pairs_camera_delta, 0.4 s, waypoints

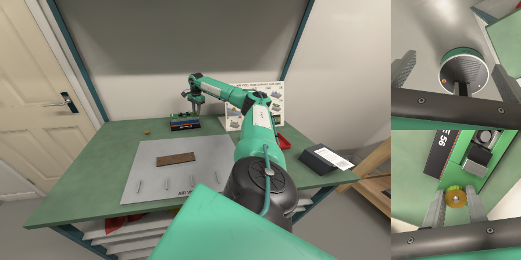R 5 -121 876, 0 81 59, -74 -39 55, 29. L -634 113 156, 0 81 58, 53 -50 69, 110. Base. Head -58 36. Camera 510, 0 -81 -59

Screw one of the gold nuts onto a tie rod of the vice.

R: position x=+0 y=+0 z=+1 rotation rx=+0.0 ry=+40.4 rz=+29.2 grip=-29 | L: position x=+0 y=+0 z=+0 rotation rx=+0.1 ry=+0.0 rz=+0.0 | base forward=+0 left=+0 turn_left=+0.0
